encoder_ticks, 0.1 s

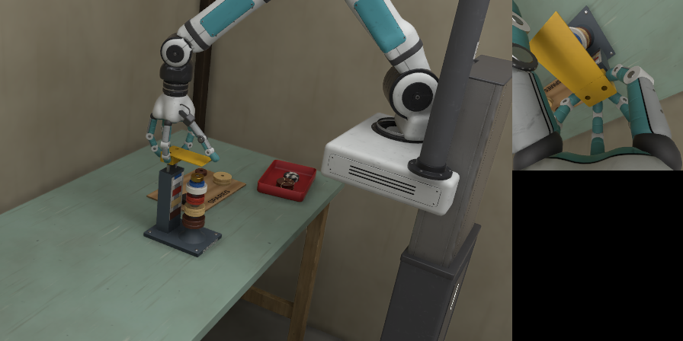R joints -29 33 101 0 46 25, 536 268 226, 0 0 -100, 100 8 0, 100, tips 0 -123 124, 33 -11 148, 15 21 148, -15 21 147, -34 -11 148. Torso joints 788. Camera -269 1315 789, 43 -80 -41, -85 -52 12
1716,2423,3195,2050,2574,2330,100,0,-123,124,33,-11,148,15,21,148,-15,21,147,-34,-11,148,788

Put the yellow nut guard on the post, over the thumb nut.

1716,2427,3195,2050,2570,2330,86,0,-124,123,16,-7,142,13,16,146,-13,17,146,-16,-7,141,788
